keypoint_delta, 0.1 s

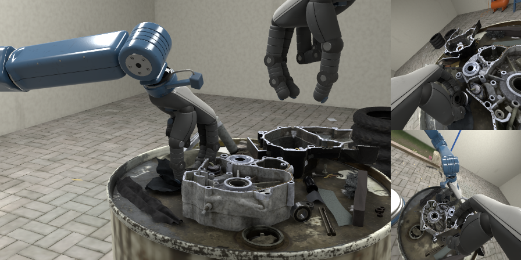R 177 129 717, 4 100 -6, -59 7 81, 45, tips 22 33 176, 33 100 178, 9 100 178, -14 57 94, -30 55 85. L -9 333 881, -4 100 -7, -60 -8 -80, 45, tips 21 -32 177, 34 -99 178, 9 -98 178, -14 -60 80, -31 -60 73. Camera 366, 0 27 96, 100 0 0

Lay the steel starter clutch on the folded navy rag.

R500500500503500496497500504t500500500i500501500r500500500l500500500 L500493501508500511491498487t501481496i499510498m499508498r500500500l501500500
